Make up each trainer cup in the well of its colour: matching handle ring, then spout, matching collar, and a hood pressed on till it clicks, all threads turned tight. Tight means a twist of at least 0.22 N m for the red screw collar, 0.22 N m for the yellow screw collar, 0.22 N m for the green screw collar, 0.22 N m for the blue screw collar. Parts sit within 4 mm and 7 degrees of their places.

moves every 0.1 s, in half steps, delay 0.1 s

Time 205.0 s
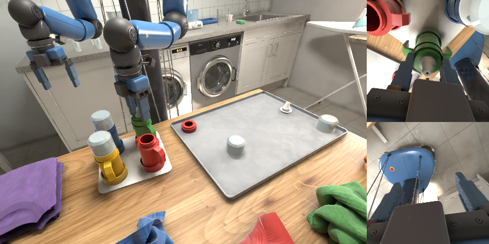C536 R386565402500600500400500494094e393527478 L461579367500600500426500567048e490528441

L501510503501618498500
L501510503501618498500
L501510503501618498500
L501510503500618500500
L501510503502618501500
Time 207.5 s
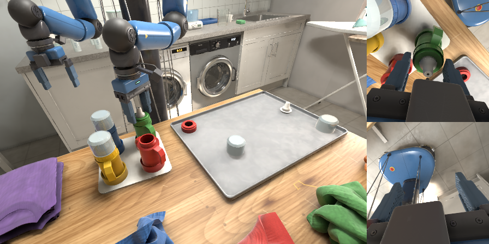C536 R386565401500600500400500494094e393527478 L461579367500600500545500589059e490528441

L500498500500440500460
L500498500500480500460
L500500500
L500500500500500500460
L500500500500500500490
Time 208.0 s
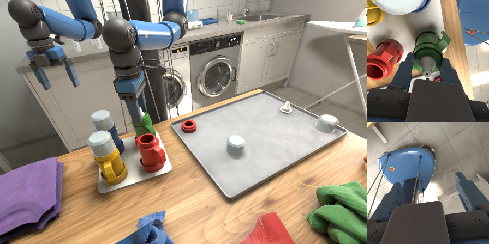C536 R386565402500600500400500494094e393527478 L461579367500600500509500600048e490528441

L502502501500502500490
L501512503500502500490
L502522505500500500500
L502532505
L503540506
hold
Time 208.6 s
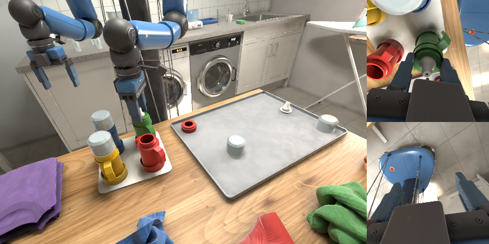C536 R386565402500600500400500494094e393527478 L461579367500600499509501600048e490527441

L503540506
hold
hold
L503538506503530499500
L503538506503560499500
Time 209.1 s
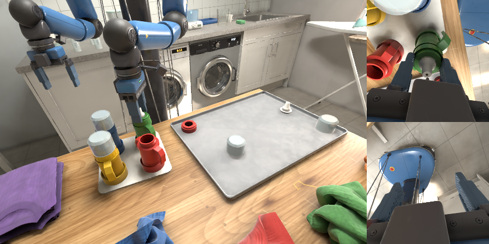C536 R386565402500600500400500494094e393527479 L461579367500600499513501599048e490527441

L503538506503568499500
L503538506503570499500
L503538506503572499500
L503538506503572499500
L503538506503570499500
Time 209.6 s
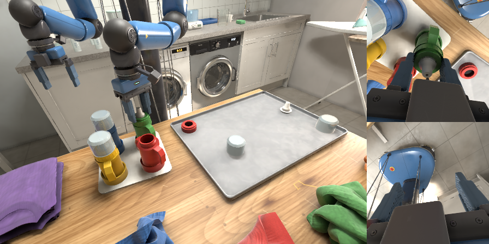C536 R386565402500600500400500494094e393527478 L461579367500600499570500571048e490528441

L503538506503570499500
L503538506504572500500
L503538506504572500500
L503538506503572499500
L503538506503568499500
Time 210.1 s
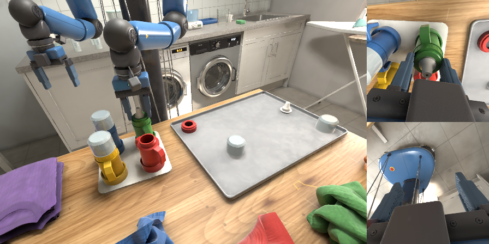C536 R386565402500600500400500494094e393527478 L461579367500600498598500520048e490528441

L503538506504544500500
hold
hold
L503538506505504498500
hold
L503536506
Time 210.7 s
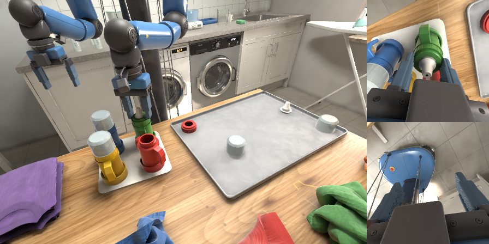C536 R386565402500600500400500494094e393527478 L461579367500600498599500488048e490528442

L503520504
L502502501504500500500
L502500501503486499500
L500500500501474498500
L499500502500482500500
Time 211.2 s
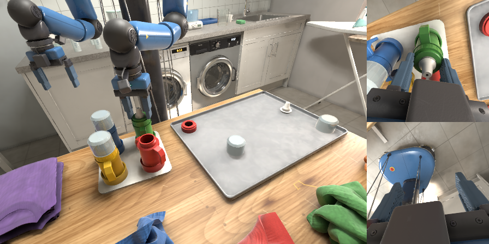C536 R386565401500600500400500494094e393527478 L461579367500600500600500495048e490528441

L501500503500494500518
hold
L501500498
hold
hold
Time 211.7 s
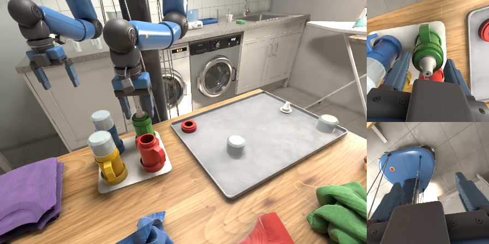C536 R386565401500600500400500494094e393527478 L461579367500600500600500501066e490528441

hold
L499496502
L502480501
L508460498500496500505
L521442495500492500500
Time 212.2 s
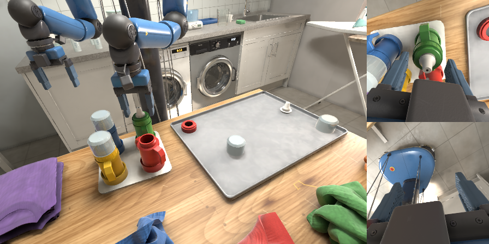C536 R386565402500600500400500494094e393527478 L461577367500600500600500501066e490528441

L533436493500488500500
L556462489500478500500
L578496485500470500500
L591520483501466498500
L595532478501464498500
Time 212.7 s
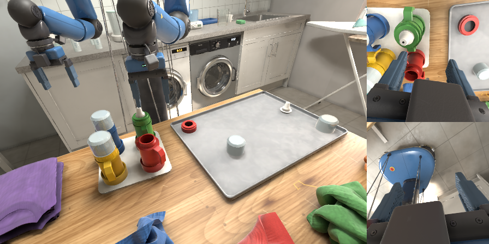C536 R386565402500600500400500494094e393527478 L476567364500600500598500521071e493528440

L597540479500462500500
L597542479500462500500
L597542479498462499500
L597542479499464497500
L596542481501464498500
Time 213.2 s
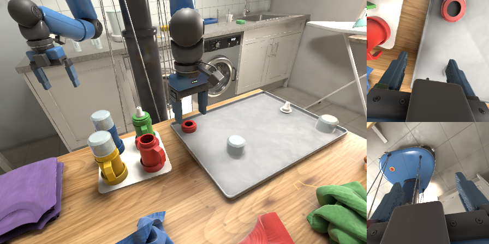C536 R386565401500600500400500494094e393527478 L503578358500600500584500554071e499527438

L597542479498462499500
L597542479498462499500
L592540481501466498500
L572532484499474497500
L549524490498482499500
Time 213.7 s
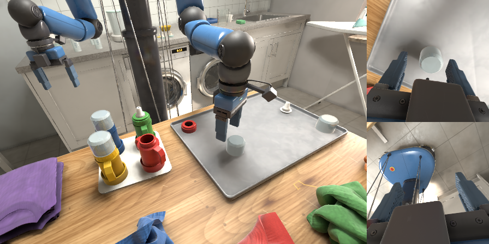C536 R386565401500600500400500494094e393527478 L529589353500600501561500579071e507524430

L523512494498490499500
L505504498
hold
hold
L500508500
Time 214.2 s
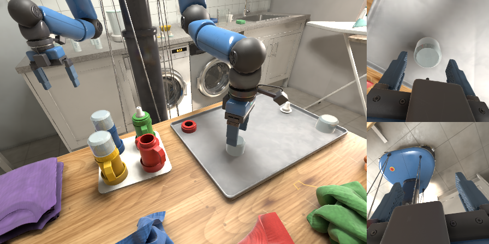C536 R386565402500600500400500494094e393527478 L534592352500600500556500583071e509523428

L500518500
L500526500
L500530500
L499530502
L499526502
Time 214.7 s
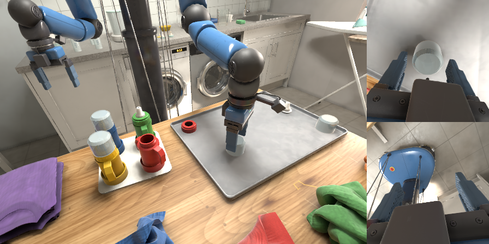C536 R386565401500600500400500494094e393527478 L534598352500600500556500583071e510523427

L500518500
L500510500500500500477
hold
L500502500
hold
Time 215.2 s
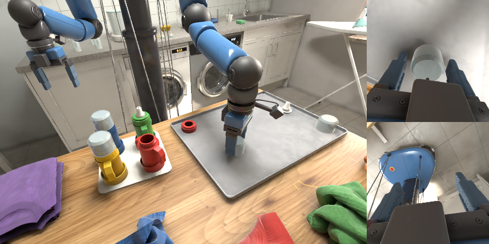C536 R386565401500600500400500494094e393527478 L534602352500600500556500583071e510522426

hold
hold
hold
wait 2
L500480500
L496460500500498500500
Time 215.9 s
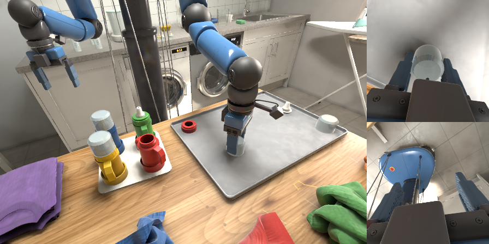C536 R386565401500600500400500494094e393527478 L534602352500600500556500583052e510522425

L483444498500494500500
L466434496500488500500
L445432493502480501500
L426440495502474501500
L414452495502468501500
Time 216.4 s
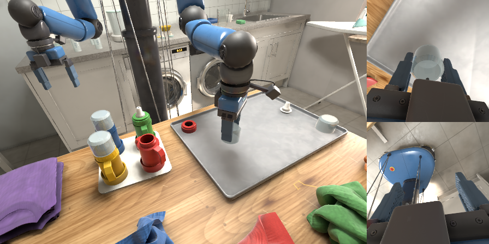C536 R386565402500600500400500494094e393527478 L526586351500600500548500588052e507524429

L408460499500466500500
L407464505500466500500
L407466509502466501500
L408466515501466503500
L409464517499466502500
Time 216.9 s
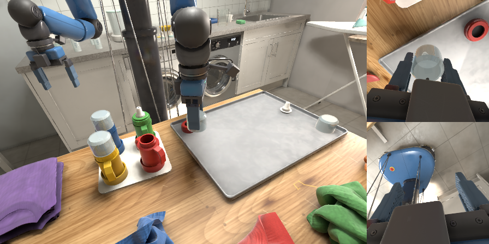C536 R386565401500600500400500494094e393527478 L501575351501600500518500598052e499525431

L411464523500466500500
L412466530502466501500
L413468535502466501500
L416470539502466501500
L422478540501468503500
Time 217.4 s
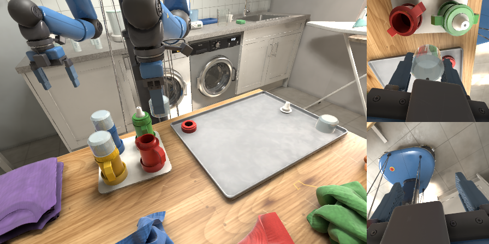C536 R386565401500600500400500494094e393527478 L479566358501600500489500599052e493526434

L432492539499472502500
L453516529494480503500
L476536519487490507500
L492544514481496510500
L502542510476498510500
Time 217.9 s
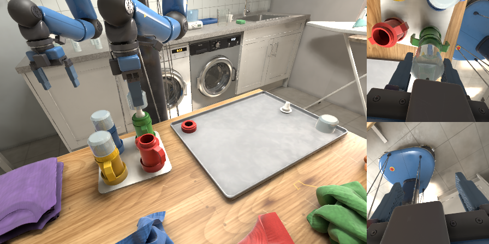C536 R386565401500600500400500494094e393527478 L461566367498600495464504593052e491528442

L503524506485500508500
hold
hold
hold
hold
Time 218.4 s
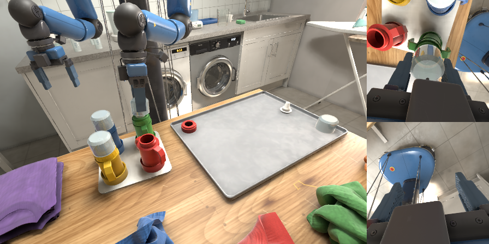C536 R386565402500600500400500494094e393527478 L462572369493599484463512592053e494530451

L500506500499500497500
L499510502
L498508499498500499500
L498502492498500499490
L498500492
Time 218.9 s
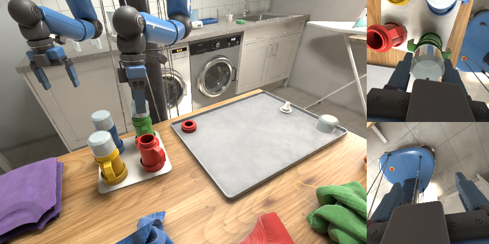C536 R386565402500600500400500494094e393527478 L461573369494599484463513592054e494530451

L498500495502500501500
L499502497508500498500
L499504497517500493500
L499504497521500491500
L499504497520500492500
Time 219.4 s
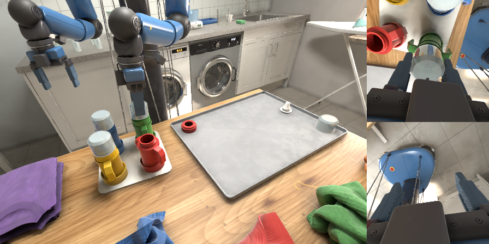C536 R386565402500600500400500494094e393527478 L461574367497599490463508593053e492529446

L498504499512500495500
L501506503
L503510504
L503516504
L503524504
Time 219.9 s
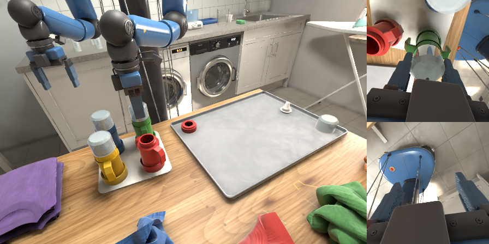C536 R386565401500600500400500494094e393527478 L461575367501600499464501593053e490527441

L502530505
hold
hold
L503514504
L502502501503500499518
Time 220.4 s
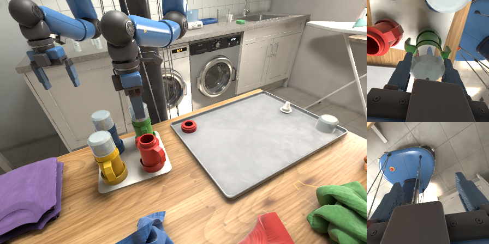C536 R386565402500600500400500494094e393527479 L461575367501600499464501593053e490527441

L500500500
hold
hold
hold
hold
